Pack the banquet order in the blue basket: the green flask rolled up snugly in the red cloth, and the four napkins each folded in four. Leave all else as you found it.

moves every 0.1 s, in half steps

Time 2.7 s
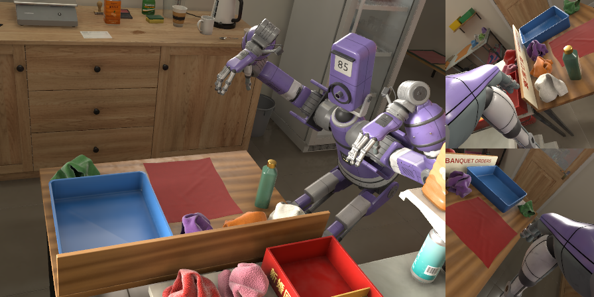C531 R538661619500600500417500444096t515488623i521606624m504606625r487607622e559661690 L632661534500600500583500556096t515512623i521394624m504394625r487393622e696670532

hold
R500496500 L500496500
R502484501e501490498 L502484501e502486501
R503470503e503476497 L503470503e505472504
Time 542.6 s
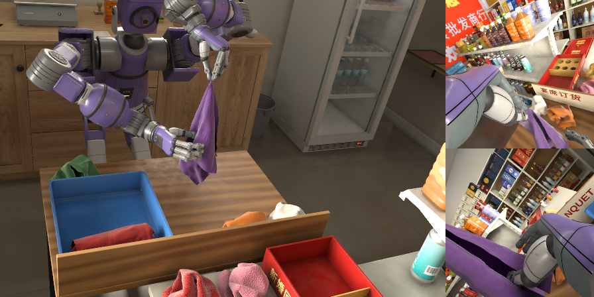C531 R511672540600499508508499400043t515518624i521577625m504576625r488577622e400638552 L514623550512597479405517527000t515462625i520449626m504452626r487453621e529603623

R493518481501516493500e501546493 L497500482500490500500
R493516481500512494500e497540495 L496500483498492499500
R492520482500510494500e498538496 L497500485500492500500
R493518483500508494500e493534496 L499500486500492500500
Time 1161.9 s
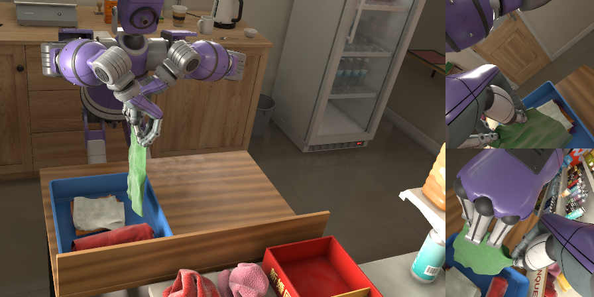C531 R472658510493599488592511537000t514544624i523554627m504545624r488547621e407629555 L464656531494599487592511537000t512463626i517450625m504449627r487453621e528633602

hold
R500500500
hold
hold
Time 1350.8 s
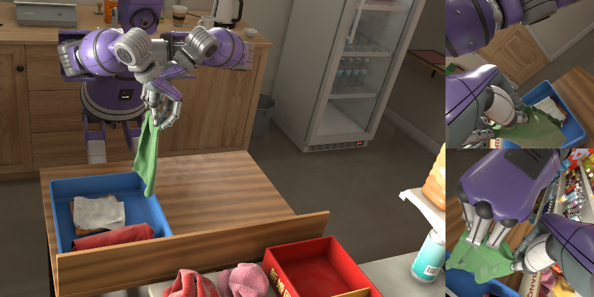C531 R482647517494599488592510538000t515536626i522551626m504551627r487547621e419627558 L474646537494599487592511537000t513464625i520451625m504450626r488453622e535627609

R477510478 L478510476
R479514479 L480514480
R482516481 L480516483
R488516487 L488518487
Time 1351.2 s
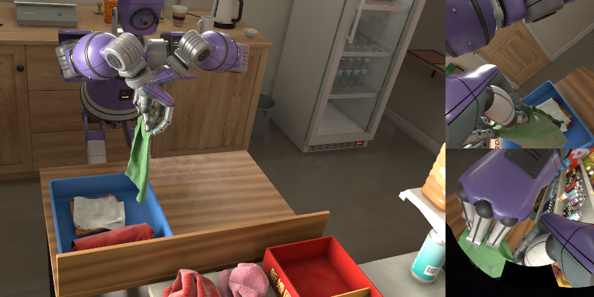C531 R478649513494599488592510538000t515536626i522551626m504551627r487547621e418628557 L470649533494599486592511537000t513464625i520451625m504450626r488453622e531628606

R492516491 L492518491
R495518496 L497520495
R498520499 L497520497
R498520499 L498520499
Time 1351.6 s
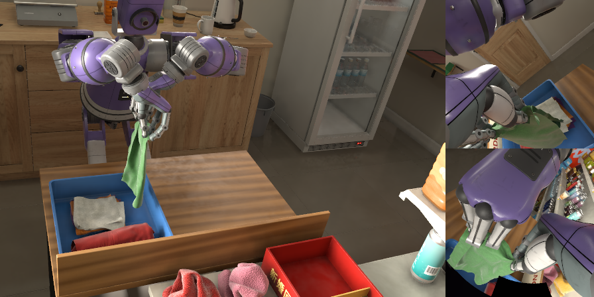C531 R477653512494599488592510538000t515536626i522551626m504551627r487547621e415631556 L469653531494599486592511537000t513464625i520451625m504450626r488453622e530630604

R500522497 L501522498
R500524497 L501524498
R498526499e481508494 L498526499
R498526499e481510494 L498528499e504506501
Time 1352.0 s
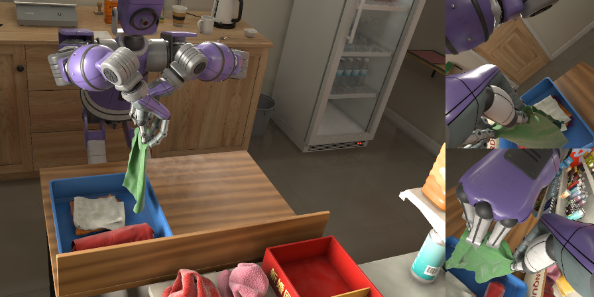C531 R477658511494599488592510537000t515536626i522551626m504551627r487547621e413633554 L469658531494599486592511537000t513464625i520451625m504450626r488453622e531633604

R500526500 L500526500
R502518501 L500516500
hold
R500500500
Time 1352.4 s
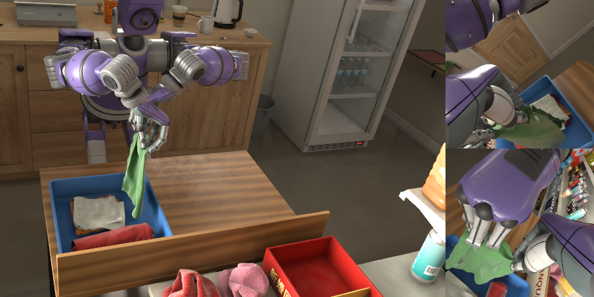C531 R477662511494599488592510537000t515536626i522551626m504551627r487547621e410635553 L469662531494599486592511537000t513464625i520451625m504450626r488453622e532634605

hold
hold
hold
hold
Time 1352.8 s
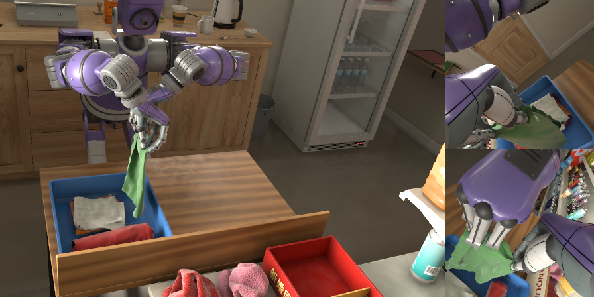C531 R477661511494599488592510537000t515536626i522551626m504551627r487547621e411635553 L469661531494599486592511537000t513464625i520451625m504450626r488453622e532634605

hold
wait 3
L502502501
R504506501 L507506501
R511512502 L511512502
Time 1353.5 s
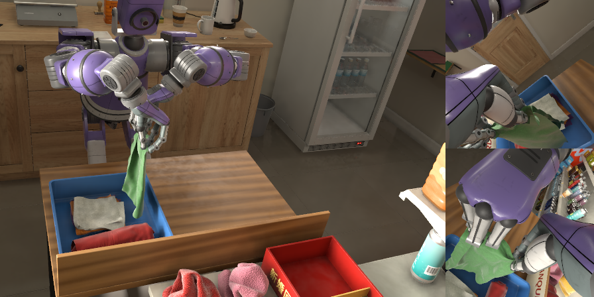C531 R477662511494599488592510537000t515536626i522551626m504551627r487547621e411636553 L469662531494599486592511537000t513464625i520451625m504450626r488453622e533634605

R511516502 L511516502
R510516501 L507518501
R503516500 L503518500
R500516500 L500518500
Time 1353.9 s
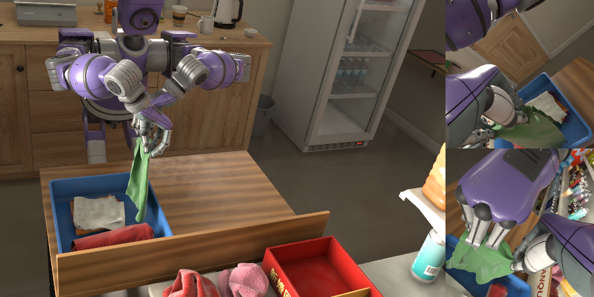C531 R479665511494599488592510538000t515536626i522551626m504551627r487547621e411637553 L471665531494599486592511537000t513464625i520451625m504450626r488453622e534636605

R496516499 L498518499
R494516498 L494518498
R488514495 L488514495
R482512493 L482510493
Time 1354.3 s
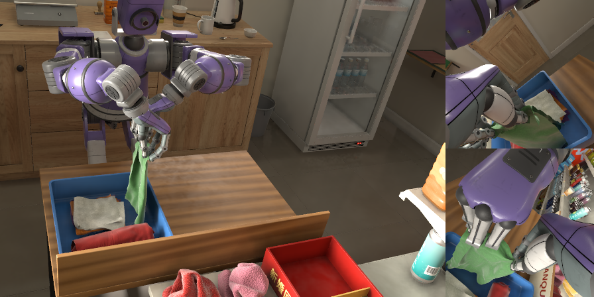C531 R478668511494599488592510537000t515536626i522551626m504551627r487547621e409639552 L470669531494599486592511537000t513464625i520451625m504450626r488453622e534638605

R477508490 L477508490
R475506489 L472506489
R472504489 L472504489
R472504489 L474504491
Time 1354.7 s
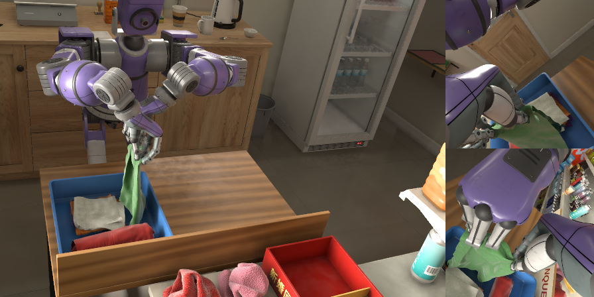C531 R472670509494599488592510537000t515536626i522551626m504551627r487547621e405641551 L465670529494599486592511537000t513464625i520451625m504450626r488453622e531638602

R474504491499500502500 L474504491e481496489
R475504489 L475504489499500502500e482494490
R475502489500500503500 L475502489
R474502488500500503500 L475504489499500502500
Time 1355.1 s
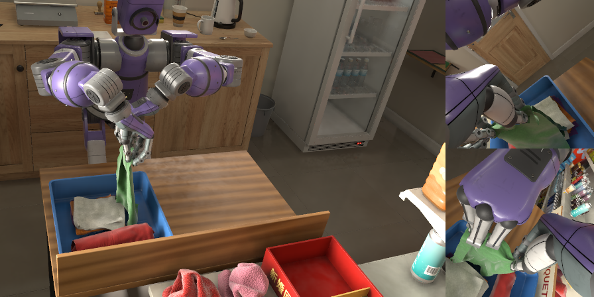C531 R467670507493599488592511537000t515536626i522551626m504551627r487547621e402641551 L459671527493599486592512537000t513464625i520451625m504450626r488453622e527638600

R475506489499500504500 L475506489500498503500
R474506491 L475506489499498504500
R475506492497500503500 L474506491497500503500
R474506491 L474506491497500503500
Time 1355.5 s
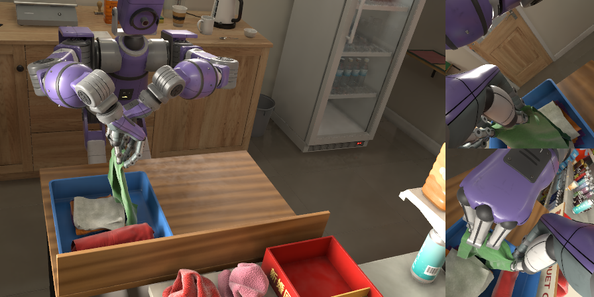C531 R462671505491599487592513537000t515536626i522551626m504551627r487547621e400642551 L455672525492599485592513538000t513464625i520451625m504450626r488453622e523639597

R475508489499500504500 L475506492499500504500
R477508490 L477508490499500504500
R479510490499500504500 L477510490
R477512490e486498501 L477512490497500503500
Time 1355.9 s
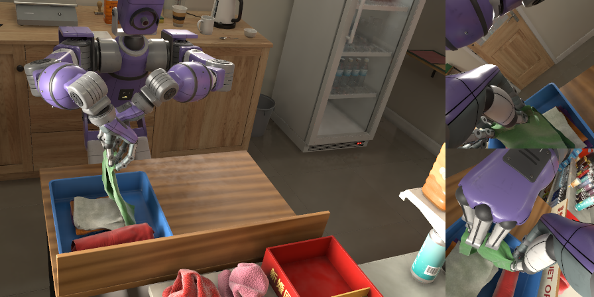C531 R457673502488598486591516537000t515536626i522551626m504551627r487547621e397642551 L449674523489598484591516537000t513464625i520451625m504450626r488453622e520641595

R474512491499500504500 L477514490497500503500
R477512490 L477514490499500504500
R478514492499500504500 L477514490
R478512492 L479512490497500503500
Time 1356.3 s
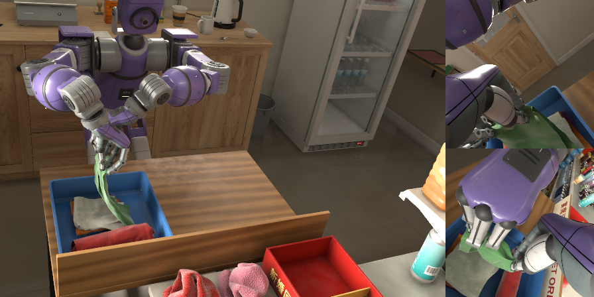C531 R452676501486598485591519537000t515536626i522551626m504551627r487547621e395643551 L444676520487598484591518537000t513464625i520451625m504450626r488453622e517643593

R478510492 L478510492
R481510491499500502500 L480508493499500502500
R481508491 L480508493500500503500
R482508493499500502500 L482508493
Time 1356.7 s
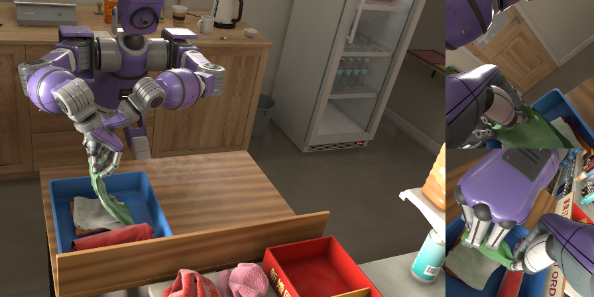C531 R448678499485598484591520537000t515536626i522551626m504551627r487547621e393644551 L440678519485597483591520537000t513464625i520451625m504450626r488453622e513645592

R488504495 L491506495e493494499
R496502499 L496502499e497490500
Le498496499
hold
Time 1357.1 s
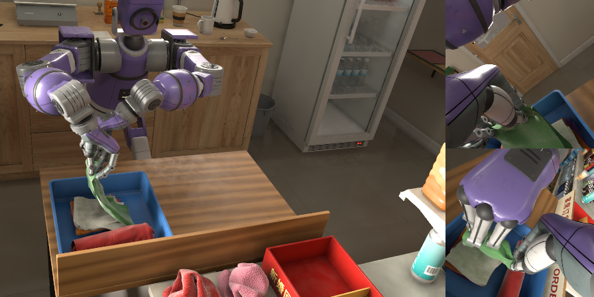C531 R446679498484598484591520537000t515536626i522551626m504551627r487547621e392645551 L438679518485597483591521537000t513464625i520451625m504450626r488453622e512644592

hold
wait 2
L500500500
hold
R496500499 L494500498
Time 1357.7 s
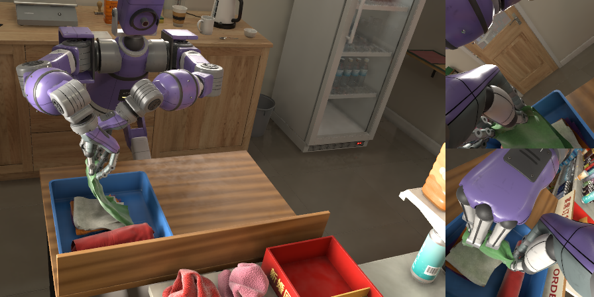C531 R446679498485598484591520537000t515536626i522551626m504551627r487547621e392644551 L438679518485597483591521537000t513464625i520451625m504450626r488453622e512644592

R490500496499500502500 L490502496
R485502493 L485502495499500502500
R485502493 L487502494
R485502493500500503500 L485502493
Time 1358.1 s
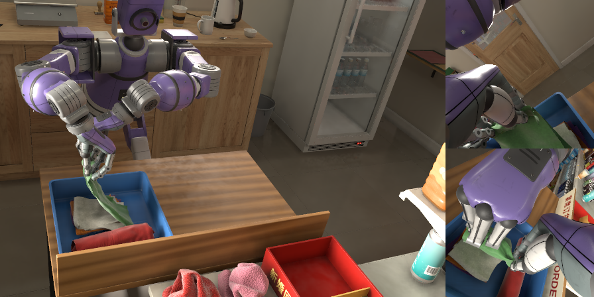C531 R443679497484597484591521537000t515536626i522551626m504551627r487547621e391645551 L435679517484597482591522537000t513464625i520451625m504450626r488453622e510645591

R484502494 L484502494
R485502495 L484502494499500502500
R485502495 L485502495
hold
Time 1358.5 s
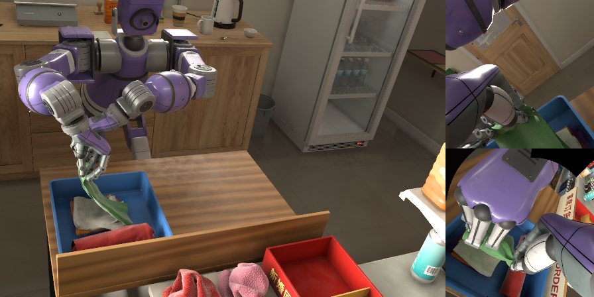C531 R440679496483597484590522537000t515536626i522551626m504551627r487547621e391645551 L432680516484597482590522536000t513464625i520451625m504450626r488453622e507646590

R496500499 L497500497
hold
hold
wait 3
R494502498499500502500 L496500499
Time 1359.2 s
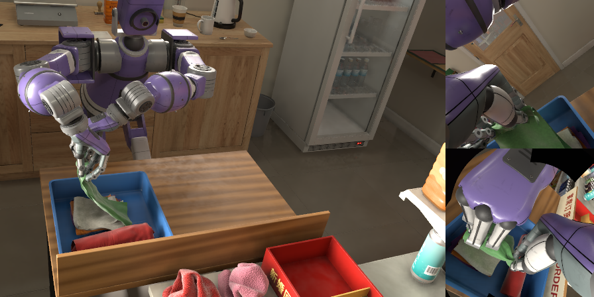C531 R440679496483597484590522537000t515536626i522551626m504551627r487547621e390645551 L432680516483597482590522536000t513464625i520451625m504450626r488453622e507646590

R489502498 L489502498500500503500
R484504497 L484504497
R486504498499500502500 L484504497
R487504497500500503500e494494500 L486502498499500502500
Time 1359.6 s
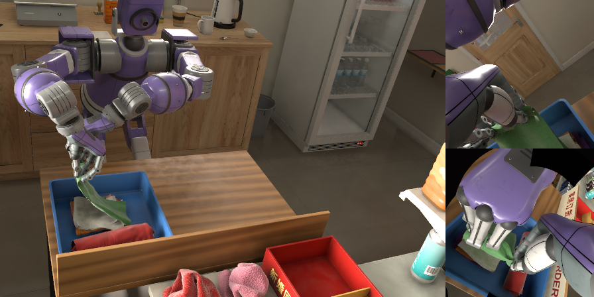C531 R437680495482597483590524536000t515536626i522551626m504551627r487547621e389645551 L429680515482597482590523536000t513464625i520451625m504450626r488453622e505646589

R487502497500500503500e494494500 L486502498
R487502497e492496501 L486504498499500502500
R484504497499500502500 L486506498499500502500
R484502497499500502500 L486502498
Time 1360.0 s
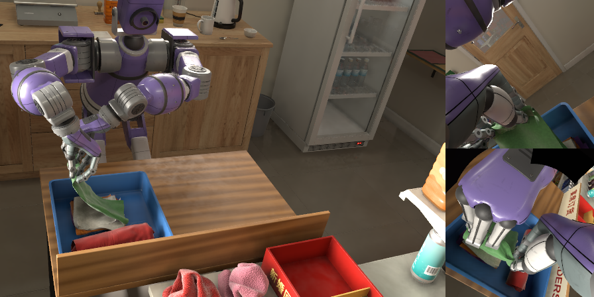C531 R434680494480596482590525536000t515536626i522551626m504551627r487547621e387644551 L426681515481596481590525536000t513464625i520451625m504450626r488453622e503647589

R486502498 L487502497500500503500
hold
hold
L500500500
